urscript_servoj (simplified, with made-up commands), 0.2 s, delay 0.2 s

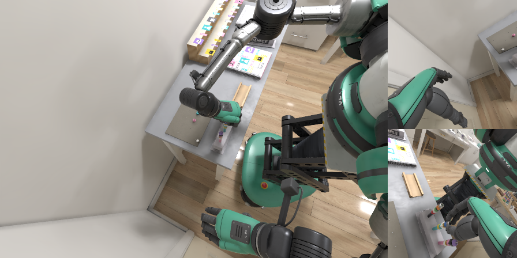R joints 97 1 -97 67 120 -110 -135, 404 34 963, 0 1 -100, -92 -39 0, 5, tips 15 35 124, 24 56 126, 6 55 126, -10 40 66, -21 39 60. L joints -4 41 35 143 54 -102 16, 355 347 1017, 0 0 -100, -100 0 0, 96, tips 15 12 123, 21 -106 124, 4 -106 125, -13 -107 122, -28 -104 102. Torso joints 269. Base. Camera 405 320 1537, 17 -36 -92, -97 -22 -10
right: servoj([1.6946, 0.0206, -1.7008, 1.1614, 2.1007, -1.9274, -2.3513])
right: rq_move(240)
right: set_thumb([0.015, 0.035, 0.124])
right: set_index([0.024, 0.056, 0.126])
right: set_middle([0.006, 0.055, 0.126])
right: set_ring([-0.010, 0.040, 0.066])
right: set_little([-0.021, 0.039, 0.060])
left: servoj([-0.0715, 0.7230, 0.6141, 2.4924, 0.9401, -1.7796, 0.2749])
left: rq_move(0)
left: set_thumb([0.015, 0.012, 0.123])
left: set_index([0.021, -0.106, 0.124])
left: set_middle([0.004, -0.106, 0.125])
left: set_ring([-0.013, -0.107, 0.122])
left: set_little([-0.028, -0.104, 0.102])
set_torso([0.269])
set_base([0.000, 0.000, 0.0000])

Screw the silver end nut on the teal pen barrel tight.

right: servoj([1.6901, 0.1243, -1.6924, 1.2222, 2.2039, -1.7646, -2.0312])
right: rq_move(255)
right: set_thumb([0.016, 0.046, 0.121])
right: set_index([0.023, 0.053, 0.124])
right: set_middle([0.006, 0.052, 0.123])
right: set_ring([-0.010, 0.040, 0.063])
right: set_little([-0.021, 0.039, 0.056])
left: servoj([-0.0695, 0.7241, 0.6137, 2.4937, 0.9412, -1.7814, 0.2771])
set_base([0.000, 0.000, 0.0002])
